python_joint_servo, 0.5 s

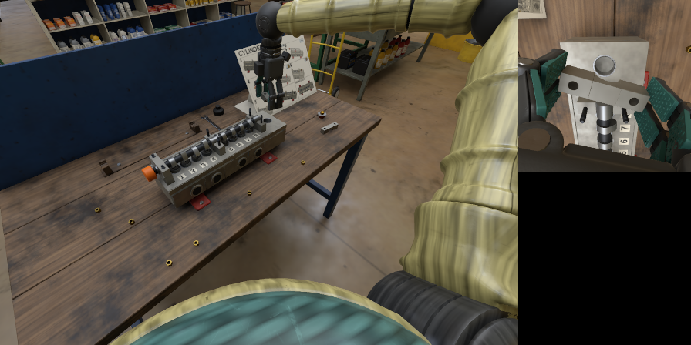R joints 131 48 48 97 -65 -79 -56, 771 -335 188, 2 0 -100, -100 -5 -2, 85. Torso joints 582. Base. Camera 124 -31 571, 63 -26 -73, -38 -92 0
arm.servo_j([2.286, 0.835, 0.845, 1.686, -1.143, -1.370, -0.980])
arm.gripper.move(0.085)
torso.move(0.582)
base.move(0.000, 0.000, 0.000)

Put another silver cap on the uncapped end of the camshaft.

arm.servo_j([2.267, 0.802, 0.901, 1.757, -1.138, -1.368, -1.162])
arm.gripper.move(0.079)
